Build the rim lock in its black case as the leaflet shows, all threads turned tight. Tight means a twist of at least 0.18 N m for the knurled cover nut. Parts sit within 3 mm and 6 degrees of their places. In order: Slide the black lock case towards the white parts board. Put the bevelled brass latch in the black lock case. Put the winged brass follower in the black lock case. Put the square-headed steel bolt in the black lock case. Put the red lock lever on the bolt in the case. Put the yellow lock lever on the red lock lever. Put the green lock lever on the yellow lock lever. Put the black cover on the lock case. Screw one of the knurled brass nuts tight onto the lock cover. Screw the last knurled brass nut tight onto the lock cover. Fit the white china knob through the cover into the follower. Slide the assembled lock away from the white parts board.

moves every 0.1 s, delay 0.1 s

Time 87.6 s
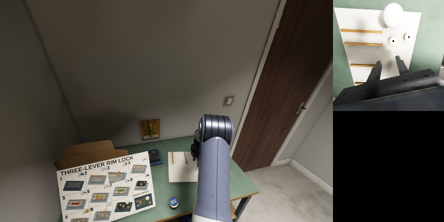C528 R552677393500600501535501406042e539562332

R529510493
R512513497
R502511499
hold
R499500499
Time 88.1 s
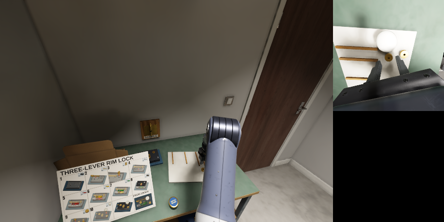C528 R562682391499600501536501407042e546565333

hold
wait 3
R499499499
hold
hold
hold
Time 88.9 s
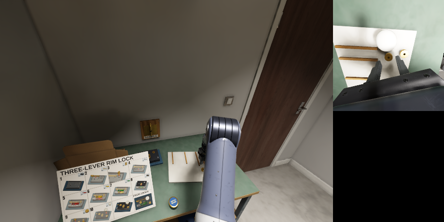C528 R562682391500600501536501407042e546565333

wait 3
R500505499500499500495
R500510499499499500500
R500512499
R500512499
R500511499
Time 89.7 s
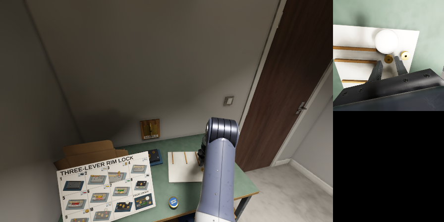C528 R562687391500600500537500407037e546567335

R500509499
R500505500
R500501499
hold
hold
R500499499500500500477
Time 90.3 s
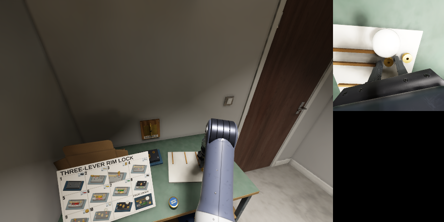C528 R562690391500600500537500407037e547569337

hold
hold
hold
R500498500
R500493500
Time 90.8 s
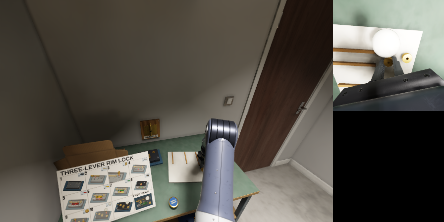C528 R562690391500600500537500407025e547569337

R499484499
R496472500500498500500
R490463502500496500500
R474469505500491500500
R459480508500486500500
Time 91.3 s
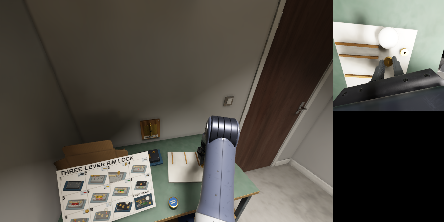C528 R560679392500600500540500408025e544563332

R450490511500482500500
R447496512500481500500
R446500511500481500500
R446500511501481501500
R446500511501481501500
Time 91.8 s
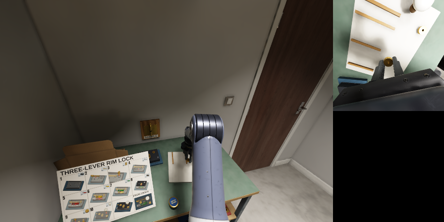C528 R534674397501600499567499426025e530562333

R448499511500481501500
R446499511500481501500
R447499511500481500500
R446500511500481500500
R448500511500481501500
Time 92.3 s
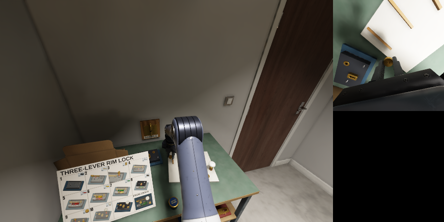C528 R504673404500600500589499455025e515567336

R448499511500481501500
R448499511500481501500
R447500511500481501500
R447500511501481501500
R451500510501483500500
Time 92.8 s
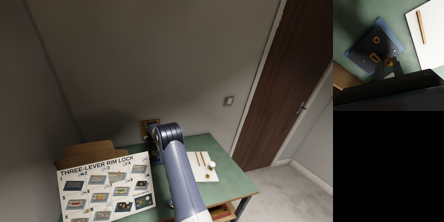C528 R474674410500600499599500490025e500577340

R459502509500486500500
R475507505500491501500
R491510502500496501500
R499506500
hold
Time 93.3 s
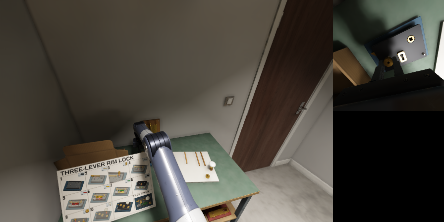C528 R456677414500600499599500512025e491590343

hold
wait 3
R502499499
hold
hold
hold
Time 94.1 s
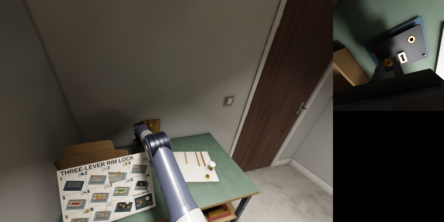C528 R456677414500600499599500512025e491590343

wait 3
R501503499
R501508499
R501509499
R501507499
R501504499
hold
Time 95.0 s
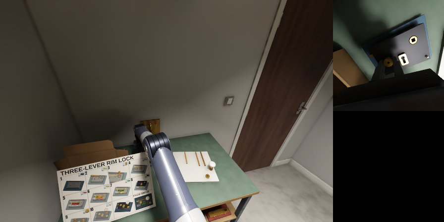C528 R456681414500600499599500512025e490591344

hold
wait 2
R501500499500523500500
R501500499500546500500
R501500499500553499500
R501500499500554499500
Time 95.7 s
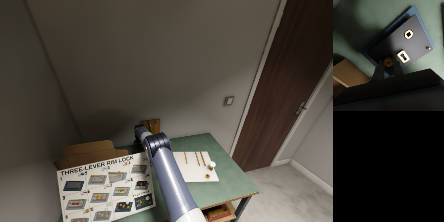C528 R456681414499600499598500478025e491591344

R501500499500553499500
R501500499500553499500
R501500499500554499500
R501500499500554499500
R501500499500554499500
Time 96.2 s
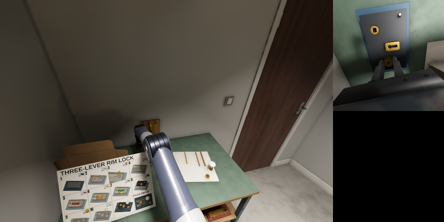C528 R456681414499600500533500405025e490591344

R501500499500555499500
R501500499499554499500
R501500499499554499500
R501500499500554499500
R501500499500554499500
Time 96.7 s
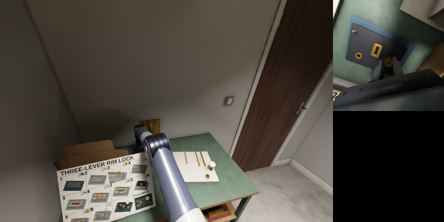C528 R456681415500600500436500423025e490592344

R501500499500554499500
R501500499500555499500
R501500499501555499500
R501500499501554499500
R501500499500554499500
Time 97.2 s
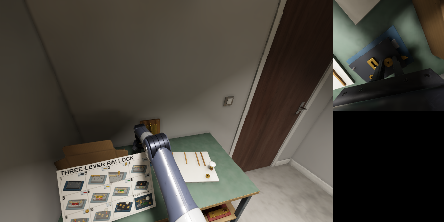C528 R456681415500600499401500515025e490592344

R501500499500554499500
R501500499500554499500
R501499499500555499500
R501499499500555499500
R501499499500554499500
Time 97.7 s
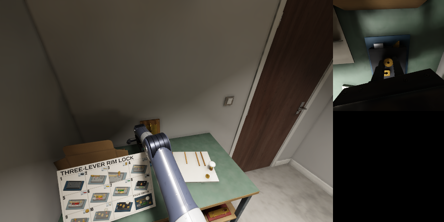C528 R456681415500600499462500592025e490592344

R500499499500554499500
R500499499500554499500
R500499499500554499500
R500499499501550500500
R501499499501532500500
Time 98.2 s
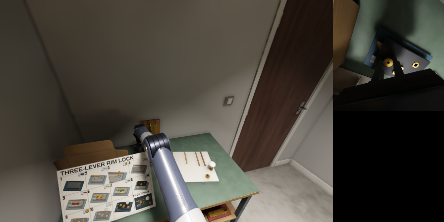C528 R456681414500600499559501581025e490592344

hold
hold
hold
R501499499500500500510
R501499499500500500504
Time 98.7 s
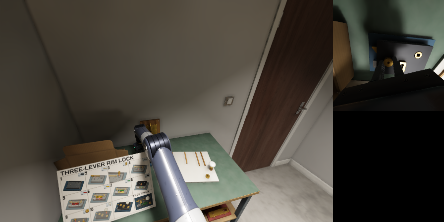C528 R456681414500600499579501561025e491591344

hold
hold
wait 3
R500500500
R500500500500488500500
R501499499500465500500
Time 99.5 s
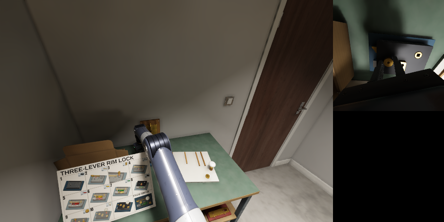C528 R456681414500600499579501561029e490592344

R501499499500450501500
R501499499500445501500
R501499500500445501500
R501499500500446501500
R501499499499446501500
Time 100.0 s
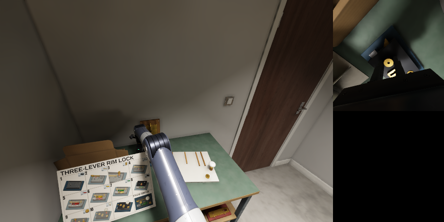C528 R456681414500600500505500600029e490592344

R501499499500445500500
R501499499500445501500
R500499499500445501500
R501499500500445501500
R501499499500445501500
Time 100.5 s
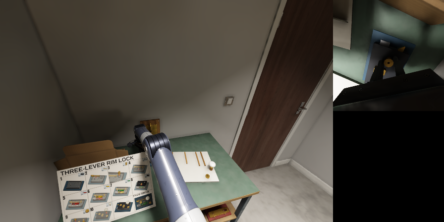C528 R456681414500600499416500555029e490592344

R501499499500445500500
R501499499500446500500
R501499499499446501500
R501499500499444501500
R501500500500444501500
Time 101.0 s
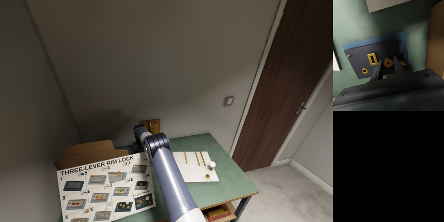C528 R456681414500600499410500456029e490592344

R501499499500446501500
R501499499500445501500
R501499499500445501500
R501499499500445500500
R501499499500445500500
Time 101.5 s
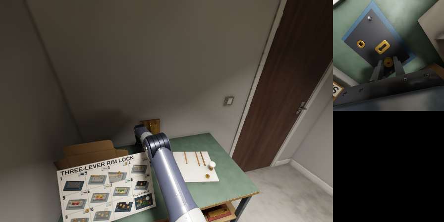C528 R456681414500600499494499400029e490592344

R500499499500444501500
R501499500500446501500
R501499500500446501500
R501500499500444501500
R501499499500445501500
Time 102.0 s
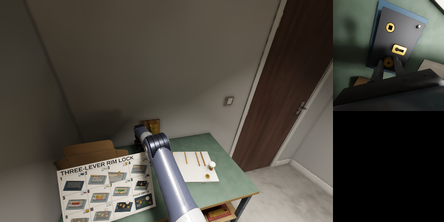C528 R456681415500600500583500445029e490592344

R501499499500446501500
R501499499500457501500
R501499499500479500500
hold
hold
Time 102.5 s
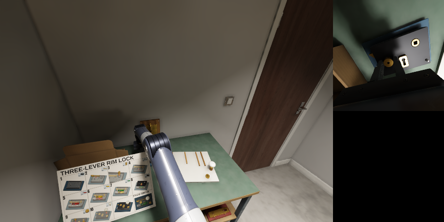C528 R456681414500600500598500522029e490592344

hold
R501499500500500500485
hold
hold
hold
R501499499500513500500
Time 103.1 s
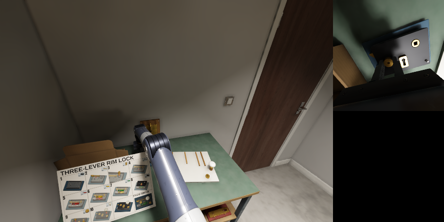C528 R456681415500600500597500522025e490592344

R501500499500535500500
R501500499500550500500
R501500499500554499500
R501499499500555499500
R501499499500554499500
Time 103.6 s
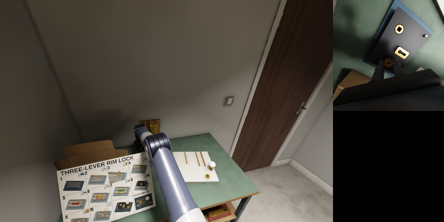C528 R456681415499600500586500449025e490592344

R501500499500555499500
R501500499500555499500
R501500499500556499500
R501499499500555499500
R501499499500556499500
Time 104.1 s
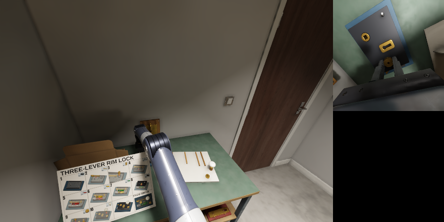C528 R456681415500600500499500400025e490591344

R501499499500556499500
R501500499500556499500
R501500499500554499500
R501500499500555499500
R501499499500555499500
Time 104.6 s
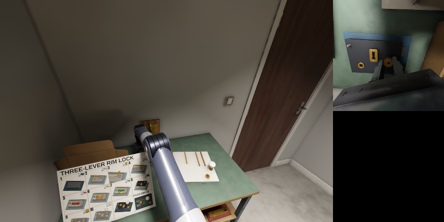C528 R456681414500600499413500450025e490592344

R501499499500555499500
R501499499500556499500
R501499499501555499500
R501499499500555499500
R501499499500554499500
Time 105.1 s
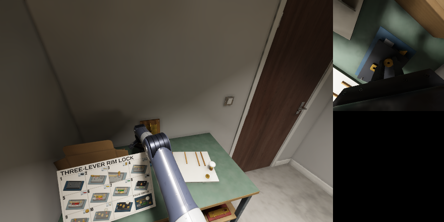C528 R456682414500600500414500550025e490592344

R501499499500556499500
R501499499500555499500
R501499499500555499500
R501499499500555499500
R501499499500555499500
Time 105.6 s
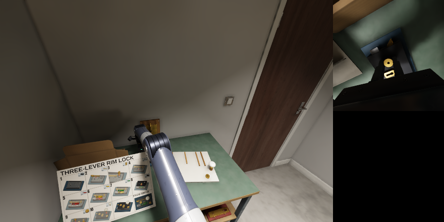C528 R456682414500600500500500600025e490592344

R501499499500556499500
R501499499500554499500
R501499499500542500500
R501499499500521500500
hold
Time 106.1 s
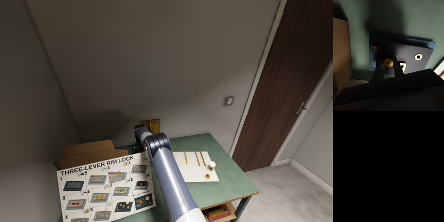C528 R456682414500600499578501562025e490592344

hold
R501499499500500500510
R501499499500500500504
hold
hold
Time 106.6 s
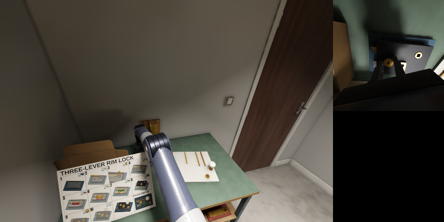C528 R456682414500600499579501561029e490592344

R501499499500496500500
R501500499500477500500
R501499499500456500500
R500499500500447501500
R500499500500445501500
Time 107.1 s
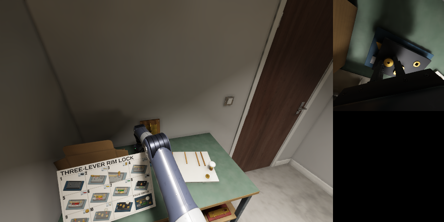C528 R456682414500600499545500589029e490592344

R501499499500445501500
R501499499500444501500
R501499499499445501500
R501500499499445501500
R501499500500445501500
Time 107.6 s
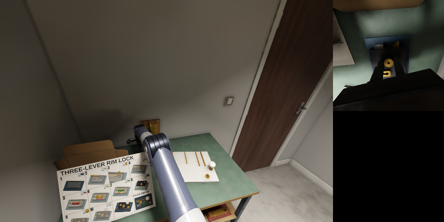C528 R456682414500600499446501584029e490592344

R501499500500444501500
R501499499500445501500
R501499499500445501500
R501498499500445501500
R501499499500444501500
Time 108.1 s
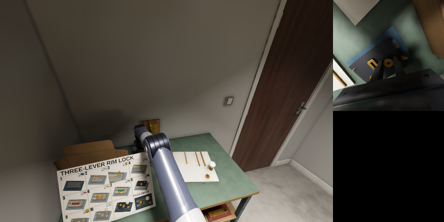C528 R456682414500600499400500495029e490592344

R501499499500445501500
R501499500500445500500
R501500500500445500500
R501500499500445501500
R501499499500445501500
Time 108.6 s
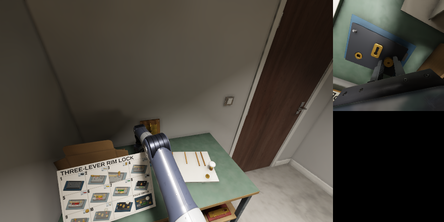C528 R456682415500600500454500411029e490592344

R501498499500445501500
R500499499500445501500
R501499499500445500500
R501500499500444500500
R501500499500445501500
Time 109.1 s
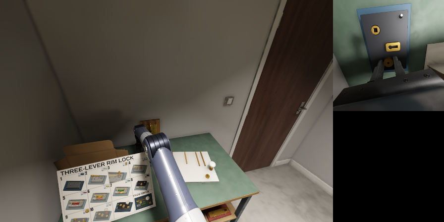C528 R456682414500600500554500416029e490592344

R501499500499445501500
R501498500500446501500
R501499499500445501500
R501499499500449501500
R501500499500468500500
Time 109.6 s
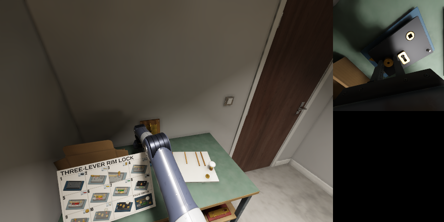C528 R456682414500600499600500503029e490592344

R501499499500489500500
hold
hold
R501499500500500500485
hold
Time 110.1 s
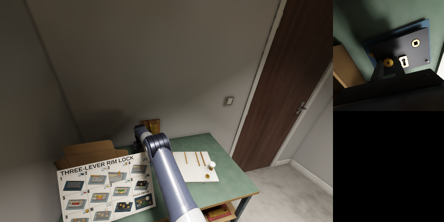C528 R456682414500600499597500522028e490592344

hold
hold
R501499499500504500500
R501499499501524500500
R501500499501544500500
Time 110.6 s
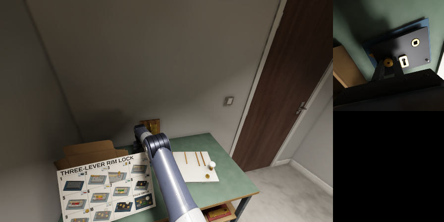C528 R456682414500600499599500515025e490592344

R501499499500553499500
R501499499500555499500
R501499499500555499500
R501499499500555499500
R501500499500555499500
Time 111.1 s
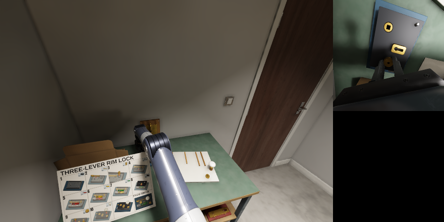C528 R456682414499600500566500425025e490592344

R501500499500555499500
R501499499500556499500
R501499499500555499500
R501499499500555499500
R501499499500554499500
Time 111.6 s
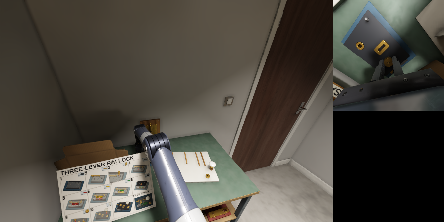C528 R456682414500600500468500405025e490592344

R501500499500555499500
R501500499500556499500
R501499499500555499500
R501499499500554499500
R501499499500556499500
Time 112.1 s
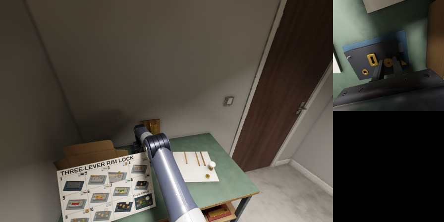C528 R456682414500600499402500479025e490592344

R501499499501556499500
R501499499500555499500
R501499499500555499500
R501499499500555499500
R501499499500556499500
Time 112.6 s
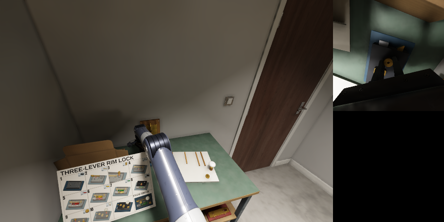C528 R456682415499600500433500574025e490592344

R501499499500556499500
R501499499500555499500
R501499499500555499500
R501499499500556499500
R501499499500555499500
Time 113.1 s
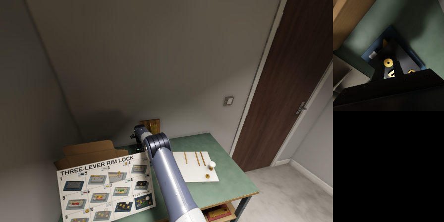C528 R456682414500600500531500595025e490592344

R501499499500551499500
R501499499500532499500
R501499499500511500500
hold
hold
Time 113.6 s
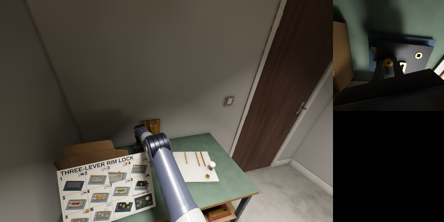C528 R456682414500600499580501561025e490592344

R501499499500500500510
R501499499500500500505
hold
hold
R500499500500487500500
